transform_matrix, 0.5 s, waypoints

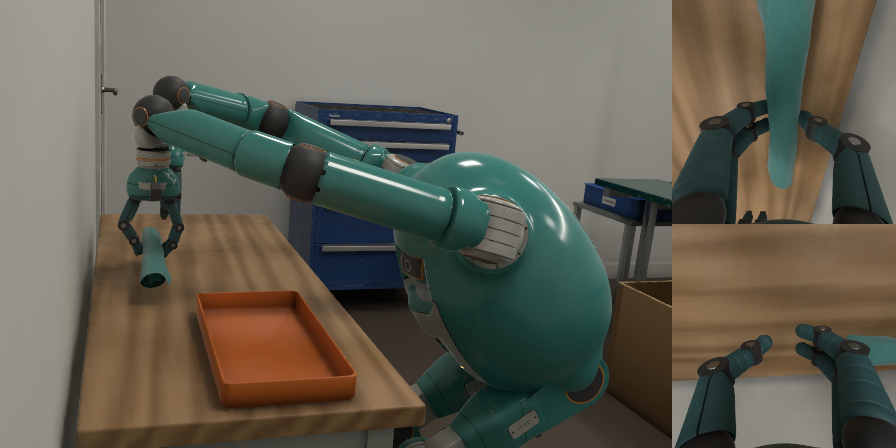R 626 -184 93, 0 -1 -100, 0 100 -1, 25, tips 0 -22 145, 12 21 147, -12 20 147. L 663 10 66, 0 0 -100, 100 0 0, 26, tips 0 23 146, 12 -21 147, -12 -20 148. Base. Camera 683 1329 422, -26 -94 -22, -97 25 7
right matrix: -1.000 -0.005 0.001 0.626 -0.005 1.000 -0.008 -0.184 -0.001 -0.008 -1.000 0.093; gripper: 0.025; thumb: 0.000 -0.022 0.145; index: 0.012 0.021 0.147; middle: -0.012 0.020 0.147
left matrix: -0.002 1.000 0.002 0.663 1.000 0.002 -0.003 0.010 -0.003 0.002 -1.000 0.066; gripper: 0.026; thumb: 0.000 0.023 0.146; index: 0.012 -0.021 0.147; middle: -0.012 -0.020 0.148
base: 0.000 0.000 0.000

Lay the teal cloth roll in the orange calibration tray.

right matrix: -1.000 -0.005 0.001 0.626 -0.005 1.000 -0.008 -0.183 -0.001 -0.008 -1.000 0.093; thumb: 0.000 -0.021 0.145; middle: -0.012 0.021 0.147
left matrix: -0.006 1.000 0.001 0.591 1.000 0.006 0.001 0.182 0.001 0.001 -1.000 0.078; gripper: 0.011; thumb: 0.000 0.003 0.138; index: 0.012 -0.005 0.142; middle: -0.012 -0.004 0.142
